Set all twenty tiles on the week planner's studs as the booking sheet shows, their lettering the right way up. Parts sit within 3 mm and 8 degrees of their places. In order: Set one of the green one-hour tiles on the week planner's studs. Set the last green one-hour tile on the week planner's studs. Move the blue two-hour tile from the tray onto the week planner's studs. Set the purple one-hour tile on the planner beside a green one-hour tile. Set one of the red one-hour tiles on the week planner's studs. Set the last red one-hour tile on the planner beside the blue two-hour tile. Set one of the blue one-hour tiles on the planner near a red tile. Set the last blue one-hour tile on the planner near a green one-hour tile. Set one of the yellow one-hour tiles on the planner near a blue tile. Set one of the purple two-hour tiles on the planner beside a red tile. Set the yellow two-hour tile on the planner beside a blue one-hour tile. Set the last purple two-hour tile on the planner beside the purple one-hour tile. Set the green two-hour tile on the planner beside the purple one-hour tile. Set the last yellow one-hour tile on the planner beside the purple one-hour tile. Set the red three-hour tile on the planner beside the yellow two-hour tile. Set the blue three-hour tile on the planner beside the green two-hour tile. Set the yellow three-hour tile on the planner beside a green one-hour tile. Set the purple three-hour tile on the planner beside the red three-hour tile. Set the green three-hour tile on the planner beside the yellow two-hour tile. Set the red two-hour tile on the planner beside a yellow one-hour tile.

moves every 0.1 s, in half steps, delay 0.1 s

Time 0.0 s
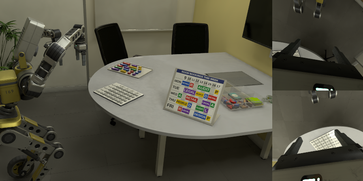C526 R414646646500600500450500586110e397607578 L361667699500600500449500586110e305625742

hold
B500500497
B501500489
B503500478
B505500466
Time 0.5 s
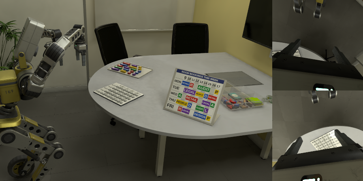C526 R415646643500600500453500588110e396607576 L364667698500600500452500588110e309625743

B506500456
R500500498 L502500498 B507500447
B508499439
B509499432
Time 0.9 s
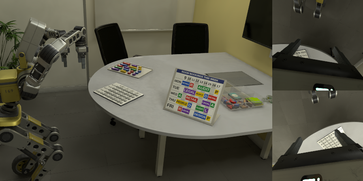C526 R419646631500600500464500593110e391607568 L375667692500600500464500593110e324625744

B509499427
R500500498 B509500423
B510499421
B510499421
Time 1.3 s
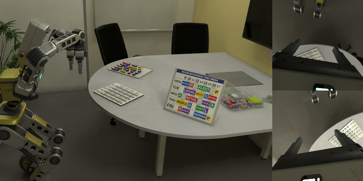C526 R421646609500600500486500599110e381607555 L392667678500600500486500599110e352625741

B510499422
B510500425
B509500430
B508499437
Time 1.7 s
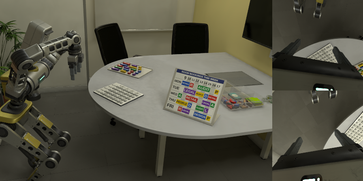C526 R418646587500600500509500600110e366607543 L406667661500600500509500600110e382625730

B507499444
R500500502 B506500452
B505500462
L500500502 B504500473
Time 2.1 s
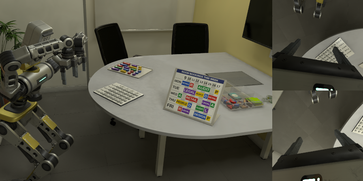C526 R412646572500600500526500597110e352607536 L413667646500600500526500597110e404625717

B502500484
R502500502 L500500502
hold
hold
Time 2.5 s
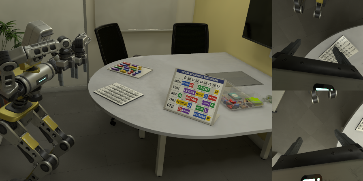C526 R411646569500600500529500596110e350607536 L414667644500600500529500596110e407625715

L500500500
hold
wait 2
B505500495
B513500487
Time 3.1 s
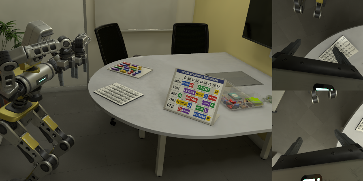C526 R411646569500600500529500596110e350607536 L414667644500600500529500596110e407625715

B522500478
B530499470
R500500498 B537499463
B543498457
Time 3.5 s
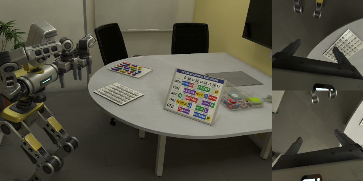C526 R418646558500600500537500593110e353607530 L427667632500600500537500593110e427625703

B549498450
L500500498 B555497444
B560497439
B564496435
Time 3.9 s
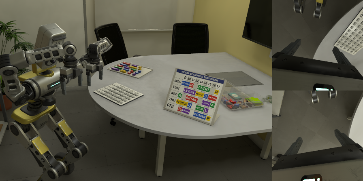C526 R426646540500600500550500587110e357607522 L445667612500600500550500587110e450625686

L500500498 B567496432
B570495430
B571495428
B571495428
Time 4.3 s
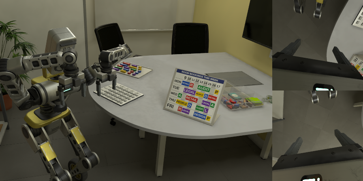C526 R432646510500600500567500574110e362607508 L466667577500600500567500575110e486625649

R498500500 B571495428
R498500500 B569496430
B567496432
B563496436
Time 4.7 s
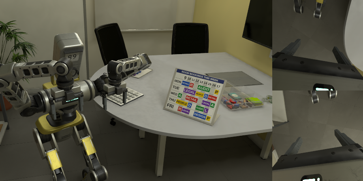C526 R433646479500600500581500558110e363607492 L480667537500600500581500559110e515625603

B559496440
B554497445
B549498450
B543499457
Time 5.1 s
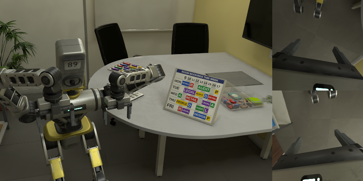C526 R428646454500600500590500543110e361607478 L485667502500600500590500543110e531625560

B536499464
L500500502 B528499472
R502500502 B520499479
B512500487
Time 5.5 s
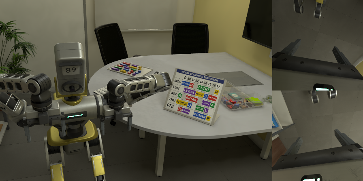C526 R423646440500600500594500534110e359607470 L485667482500600500594500534110e537625532

L502500502
hold
hold
hold
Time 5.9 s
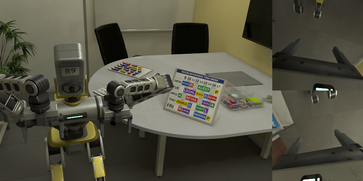C526 R423646438500600500595500532110e359607469 L485667480500600500594500533110e538625526

hold
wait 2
B501500503
B503500507
B505500512
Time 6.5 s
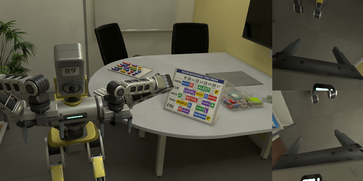C526 R423646438500600500594500533110e359607468 L485667480500600500594500533110e538625527

B507500517
B509500522
B511500527
R502500500 B513501532
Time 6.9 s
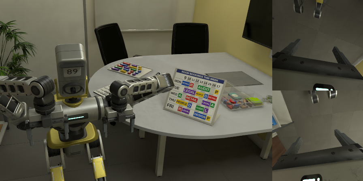C526 R429646436500600500593500537110e364607463 L489667480500600500593500538110e540625530

B515501536
L502500502 B517501540
B518500545
B520501549
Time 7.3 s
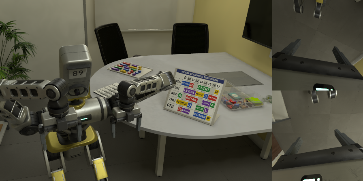C526 R442646431500600500588500547110e375607451 L497667482500600500588500547110e543625536

B522501553
B523501557
B524501561
B526502564
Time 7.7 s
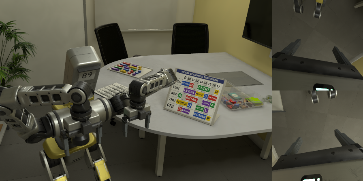C526 R463646427500600500580500560110e393607436 L509667486500600500580500561110e545625547

R502500500 B528502567
B529502570
B530502573
B531502575
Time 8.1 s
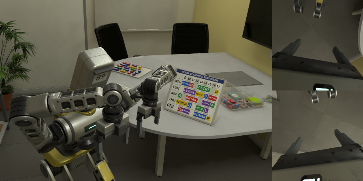C526 R490646426500600500566500575110e420607422 L523667494500600500566500575110e546625561

B532502578
B532502580
B533503582
B534503583
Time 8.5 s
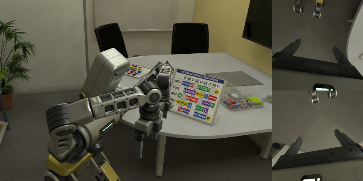C526 R520646433500600500547500588110e453607412 L537667505500600500547500588110e544625576

B535503585
B535502586
B535503587
B535503587
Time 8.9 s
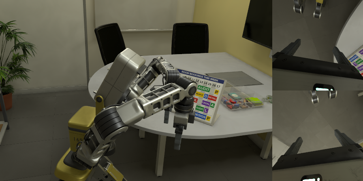C526 R554646450500600500520500598110e501607411 L549667524500600500519500598110e535625596

R500500502 L500500502 B536503587
B536502587
B536503587
B535503586
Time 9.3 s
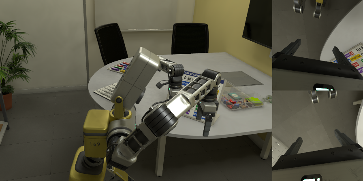C526 R580646473500600500493500600110e539607422 L556667544500600500493500600110e523626609

B534503585
R500500500 B534503584
B534502582
B533502581
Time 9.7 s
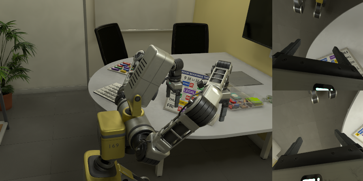C526 R596646498500600500471500596110e564607436 L557667562500600500471500596110e512626617

B532502579
B531502577
B530502574
B529502571
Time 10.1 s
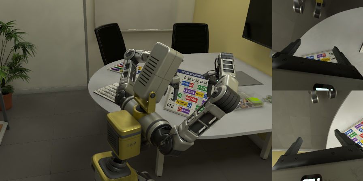C526 R607646528500600500449500586110e590607460 L554667580500600500449500586110e497626623

B528502568
B527502565
B526502562
B524501558
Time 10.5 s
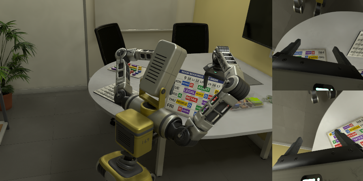C526 R611646555500600500433500574110e608607485 L548667595500600500432500574110e484626626

B522501555
R500500498 B520501551
L500500500 B519501546
B517500542
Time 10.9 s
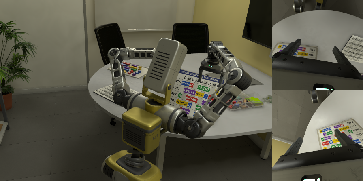C526 R609646578500600500421500561110e619607508 L541667606500600500421500561110e472626626

L502500500 B516500538
B514500533
B512501528
B510501524
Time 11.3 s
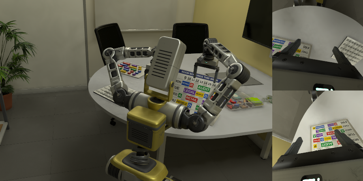C526 R606646594500600500414500551110e624607527 L534667614500600500414500551110e463626624

R500500498 B508500520
B506500515
R502500498 L502500498 B503500509
B501500504
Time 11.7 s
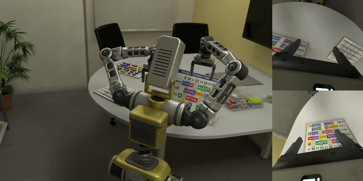C526 R604646600500600500411500546110e626607533 L531667617500600500411500546110e461626624

hold
hold
hold
R506504490500506500460
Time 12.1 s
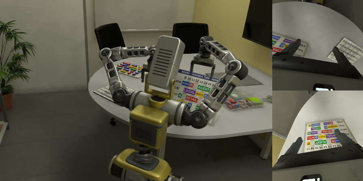C526 R604646601500600500411500546110e626607534 L531667617500600500411500546110e460625623

R516510478498512500460e522510482
R532520462496522502460e540522470
R548532450494530504465e550530458
R564544448492536508500e560544456
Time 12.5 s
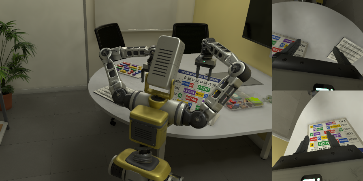C526 R609649595499600498417500556043e633611528 L531667617500600500411500546110e460625623

R574550452490540508500e558550458
R578556462488540512500e550550464
R576556470488540514500e548554472
R578560482488540516500e546560484
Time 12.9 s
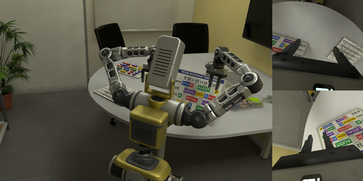C526 R623659586491599493434499575035e642619521 L531667617500600500411500546110e460625623

R578564490488538518500
R574564500488538522500
R570564508490538524500
R566564518492538526500
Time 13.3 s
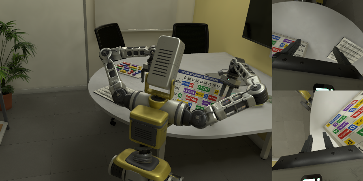C526 R641674584472595489463500593035e652634519 L531667617500600500411500546110e460625623

R562566524492538528500e522552524
R556566530494540530500e518550530
R550566536496544532500e514546534
R540562546500546534500e514556532
